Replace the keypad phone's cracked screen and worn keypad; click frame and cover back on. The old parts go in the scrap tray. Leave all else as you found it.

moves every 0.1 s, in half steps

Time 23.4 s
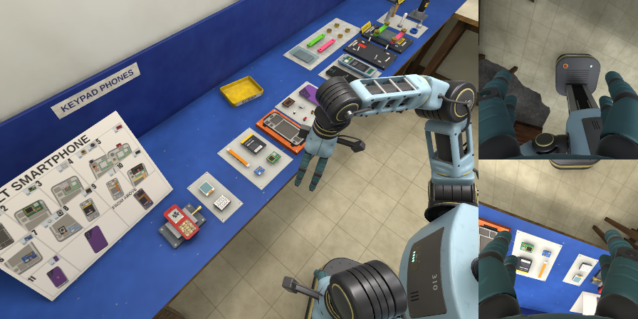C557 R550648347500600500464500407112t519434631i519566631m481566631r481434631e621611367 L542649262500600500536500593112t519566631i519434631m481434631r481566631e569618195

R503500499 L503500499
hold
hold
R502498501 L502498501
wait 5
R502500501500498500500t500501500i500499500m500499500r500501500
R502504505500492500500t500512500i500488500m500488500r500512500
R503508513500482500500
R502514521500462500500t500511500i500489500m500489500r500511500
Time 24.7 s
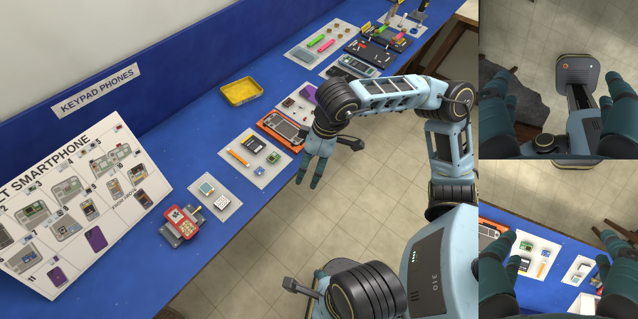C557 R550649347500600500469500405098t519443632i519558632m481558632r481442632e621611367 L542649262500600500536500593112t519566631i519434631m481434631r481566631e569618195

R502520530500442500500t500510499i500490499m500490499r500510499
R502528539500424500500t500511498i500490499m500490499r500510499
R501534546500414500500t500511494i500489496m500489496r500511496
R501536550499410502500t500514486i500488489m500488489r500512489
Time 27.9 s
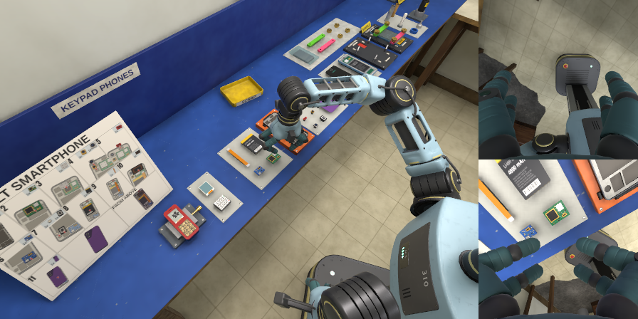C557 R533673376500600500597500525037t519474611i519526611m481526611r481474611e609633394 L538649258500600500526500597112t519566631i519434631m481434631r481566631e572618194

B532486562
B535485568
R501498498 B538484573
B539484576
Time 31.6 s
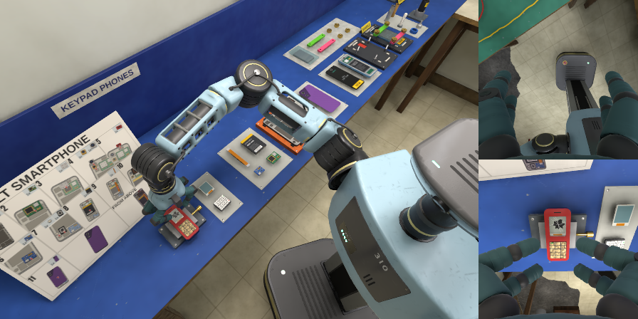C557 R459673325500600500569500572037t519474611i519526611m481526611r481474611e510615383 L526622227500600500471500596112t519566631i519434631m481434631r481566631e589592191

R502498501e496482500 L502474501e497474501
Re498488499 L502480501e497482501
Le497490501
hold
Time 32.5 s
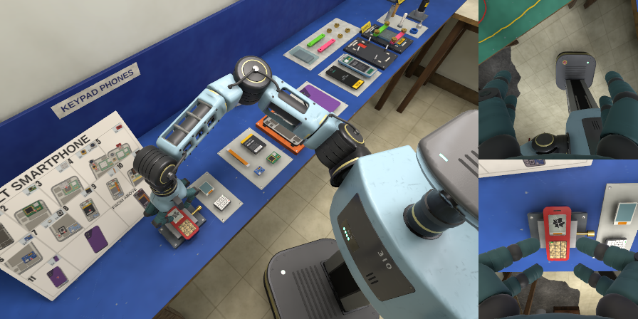C557 R460675324500600500569500572037t519474611i519526611m481526611r481474611e509613383 L526619227500600500471500596112t519566631i519434631m481434631r481566631e589588191

R514574487500498500500
R508574493
R505560498
R504538502
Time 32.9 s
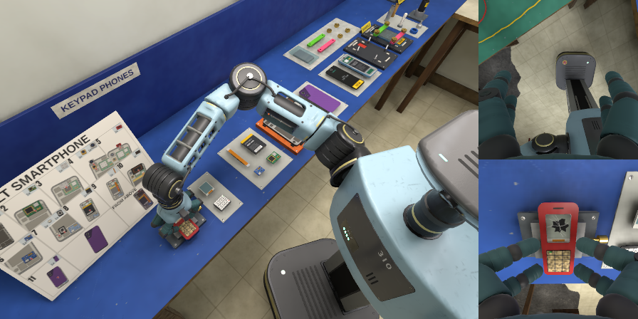C557 R462688322500600500569500573037t519474611i519526611m481526611r481474611e507617382 L526619227500600500471500596112t519566631i519434631m481434631r481566631e589588191

R504524502 L504498500
R503514499
R502512501
R500506500
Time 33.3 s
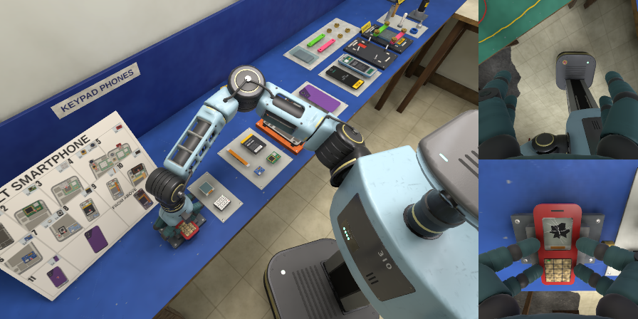C557 R462692322500600500569500573037t519474611i519526611m481526611r481474611e506619382 L526619227500600500471500596112t519566631i519434631m481434631r481566631e589588191

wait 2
R502502501
hold
Rt500503498i500497498m500497498r500503498
hold
Rt500504499r500504499
Rt500501500i500496499m500496499r500501500
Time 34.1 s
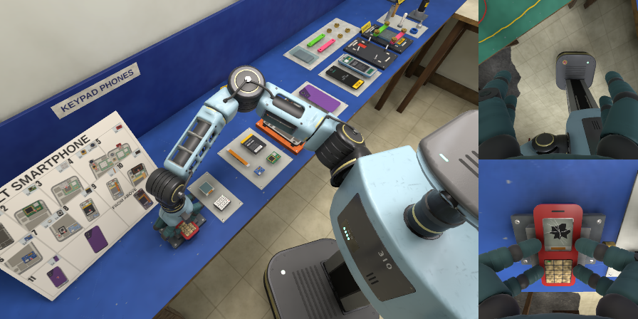C557 R462692322500600500569500573034t519475610i519525609m481525609r481475609e506619382 L526619227500600500471500596112t519566631i519434631m481434631r481566631e589588191

Rt500508496i500488494m500488494r500512494
Rt500516489i500477484m500477484r500523483
Rt500521482i500471473m500471473r500529472
R502498501
R502494501t500521483m500471474r500529473
R502490501i500471474
R502486501m500472475r500528474
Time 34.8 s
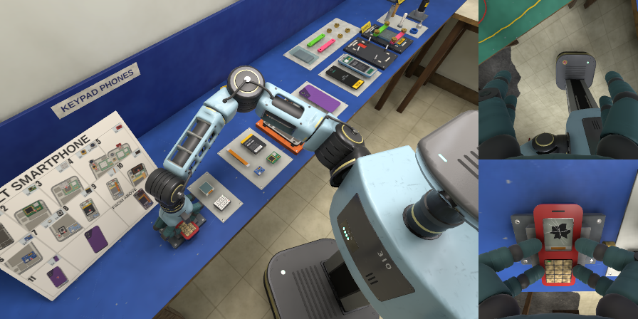C557 R462692322501600500569500573033t519476609i519525610m481525610r481475610e506619382 L526619227500600500471500596112t519566631i519434631m481434631r481566631e589588191

R502482501
R504480502
R502486501
R499488497
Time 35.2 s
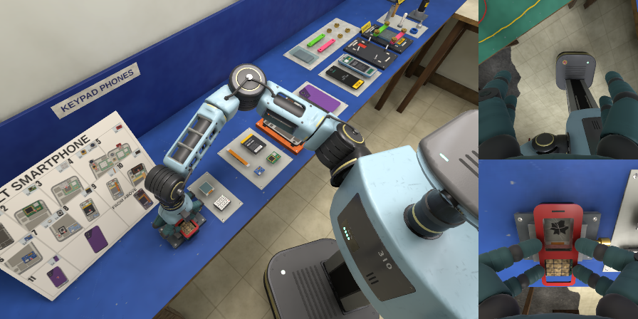C557 R462689322500600500569500573033t519476609i519525610m481525610r481476609e507618383 L526619227500600500471500596112t519566631i519434631m481434631r481566631e589588191

R493480483t500520484i500472475r500528475
R485474463
R472476432
R461484406
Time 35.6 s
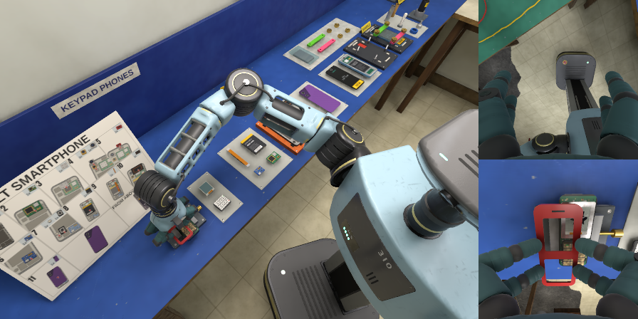C557 R458685314501600500569500573033t519476609i519525610m481525610r481476610e504617377 L526619228500600500471500596112t519566631i519434631m481434631r481566631e589588191

R453494386e466502377
R450506382
R455534394
R465558415
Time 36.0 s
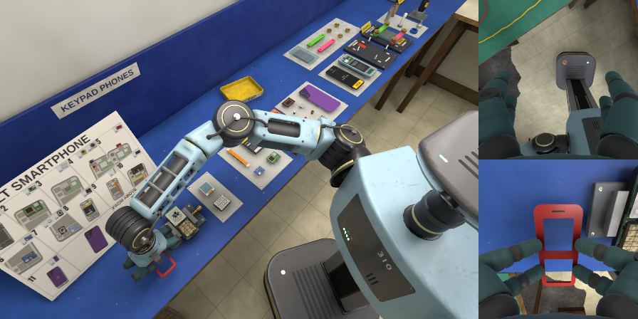C557 R450686296501600501569499573033t519476609i519525610m481525610r481476610e499619354 L526619227500600500471500596112t519566631i519434631m481434631r481566631e589588191

R480570447
R491566478
R498546495
R501528503
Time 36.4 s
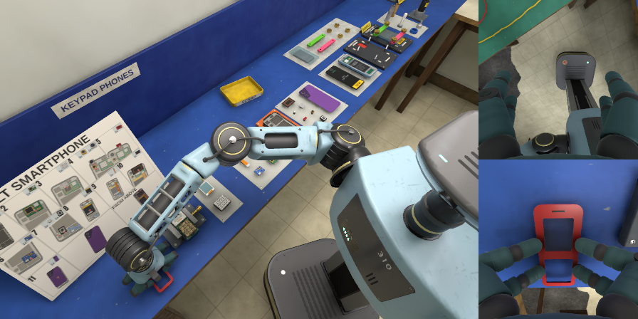C557 R447698289501600500569499573033t519476609i519525610m481525610r481476610e498627345 L526619227500600500471500596112t519566631i519434631m481434631r481566631e589588191

R502516501
R504510502
hold
hold
